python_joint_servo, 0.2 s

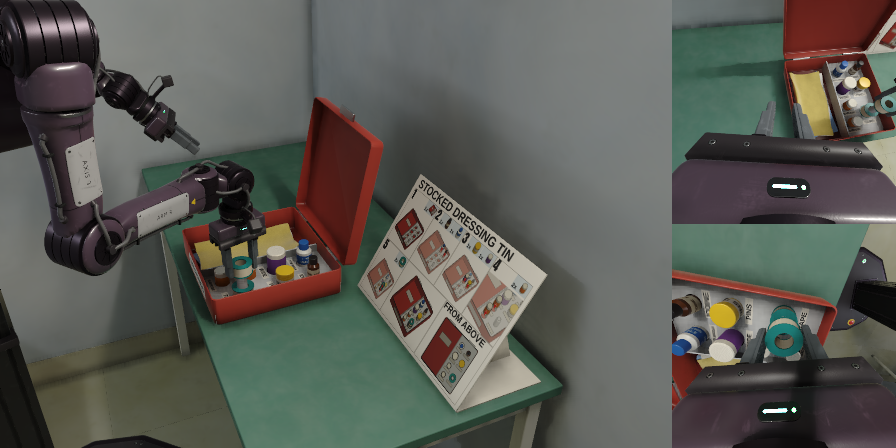R joints -6 1 -25 92 21 -85 94, 389 -99 107, 0 -1 -100, -100 1 0, 49. L joints -19 42 -1 118 -39 -30 45, 464 221 263, 62 -34 -71, -48 -87 0, 24. Torso joints 945. Base. Camera -151 -1089 868, 54 67 -51, 78 -63 0
right.servo_j([-0.106, 0.022, -0.433, 1.598, 0.375, -1.490, 1.638])
right.gripper.move(0.049)
left.servo_j([-0.336, 0.728, -0.016, 2.058, -0.687, -0.516, 0.788])
left.gripper.move(0.024)
torso.move(0.945)
base.move(0.000, 0.000, 0.000)

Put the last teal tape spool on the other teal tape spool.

right.servo_j([-0.107, 0.010, -0.426, 1.575, 0.371, -1.467, 1.634])
right.gripper.move(0.039)
